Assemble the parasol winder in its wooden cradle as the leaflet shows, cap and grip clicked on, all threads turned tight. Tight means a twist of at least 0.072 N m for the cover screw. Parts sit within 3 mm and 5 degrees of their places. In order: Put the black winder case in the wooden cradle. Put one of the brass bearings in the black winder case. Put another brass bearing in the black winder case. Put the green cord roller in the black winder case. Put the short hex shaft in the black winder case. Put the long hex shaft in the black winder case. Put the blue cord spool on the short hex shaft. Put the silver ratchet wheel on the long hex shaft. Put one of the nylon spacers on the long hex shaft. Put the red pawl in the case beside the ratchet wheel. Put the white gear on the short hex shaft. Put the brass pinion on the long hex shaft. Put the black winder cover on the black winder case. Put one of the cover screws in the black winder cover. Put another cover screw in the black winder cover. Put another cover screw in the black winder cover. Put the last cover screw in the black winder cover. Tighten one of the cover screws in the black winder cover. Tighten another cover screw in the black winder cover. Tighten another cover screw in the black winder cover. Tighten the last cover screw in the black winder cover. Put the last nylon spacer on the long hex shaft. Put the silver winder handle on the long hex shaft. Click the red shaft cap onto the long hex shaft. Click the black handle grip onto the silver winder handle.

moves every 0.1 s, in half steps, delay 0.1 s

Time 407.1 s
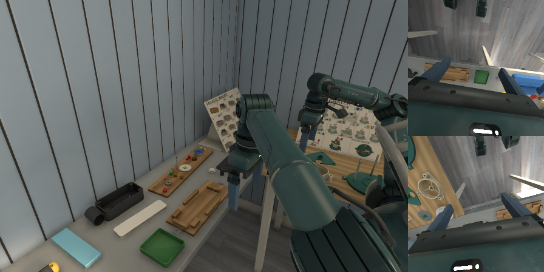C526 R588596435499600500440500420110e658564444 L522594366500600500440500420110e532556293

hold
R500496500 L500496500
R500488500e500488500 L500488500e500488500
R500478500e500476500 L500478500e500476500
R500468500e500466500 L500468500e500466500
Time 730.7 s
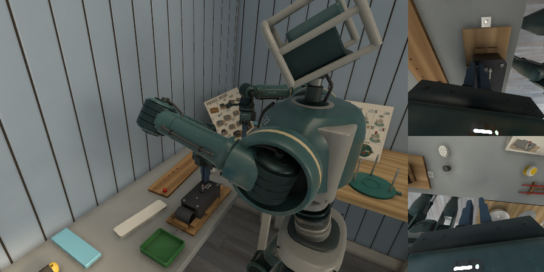C526 R544619501500600500522500597015e617570518 L499644450500600500558500418007e466554392

L500502498498620500500
L500502498498620500500e498510500
L500502498500620500500
L500502498500620500500
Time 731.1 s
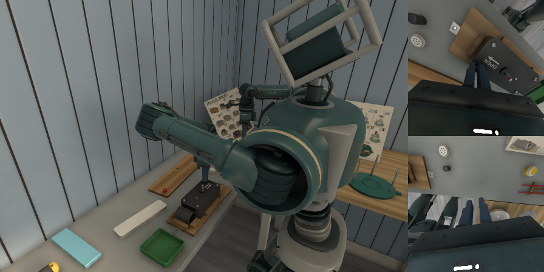C526 R544619501500600500522500597015e617570518 L499644450500600500472500404007e465556391

L500502498498620500500
L500502498498620500500e500504500
L500502498498620500500
L500502498500620500500
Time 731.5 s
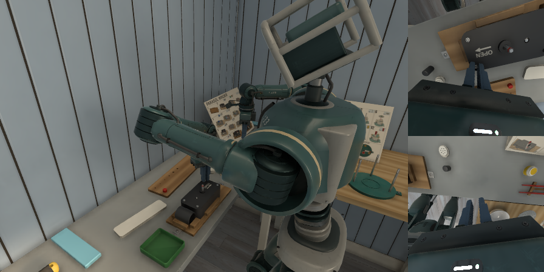C526 R544619501500600500522500597015e617570518 L499644450500600500408500461007e464558390

L500502498500612500500
L500502498498572500500
L500502498498528500500
hold
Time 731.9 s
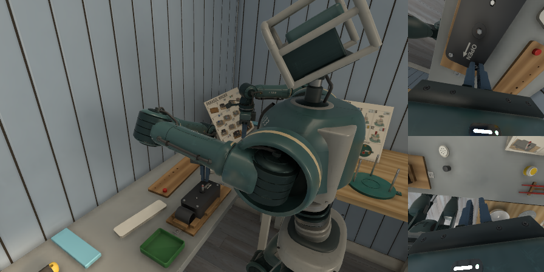C526 R544619501500600500522500597015e617571518 L499644450500600500406500534007e463560390

hold
L500500498
L500500498500498500510
L500500498500498500507
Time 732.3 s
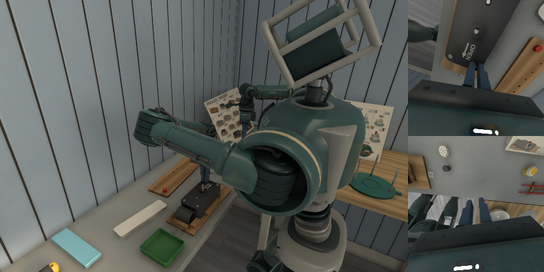C526 R544619501500600500522500597015e617571518 L499644450500600500407500536008e463560390

L500498500
hold
L500500502500492500500
L500500500500450500500
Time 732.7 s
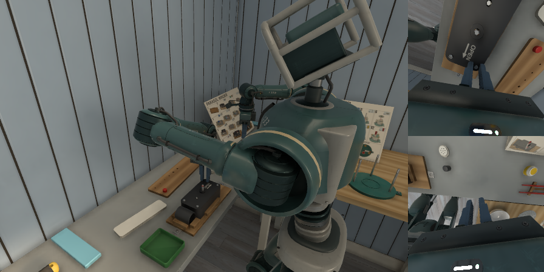C526 R544619501500600500522500597015e617571518 L499644449500600500406500535014e463560390

L500500500500406500500e503492505
L500500500500384500500
L500500500500380500500
L502500500500380500500e505488505
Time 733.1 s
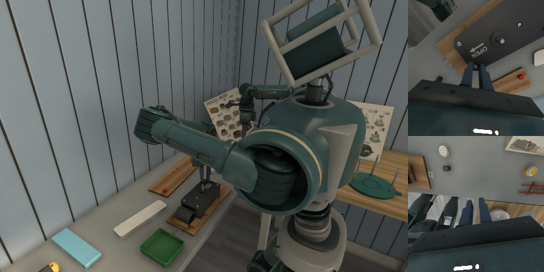C526 R544619501500600500522500597015e617570518 L499644449500600500405500468014e464559390

L502500500500380500500
L500500500500380500500
L498500500500378500500
L500500500502378500500e505488505
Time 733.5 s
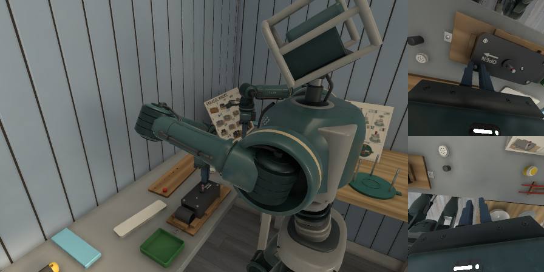C526 R544619501500600500522500597015e617570518 L499644449500600500465500406014e464557391

L500500500502380500500
L500500500500380500500
L500500500500380500500e509484508
L500500502500380500500
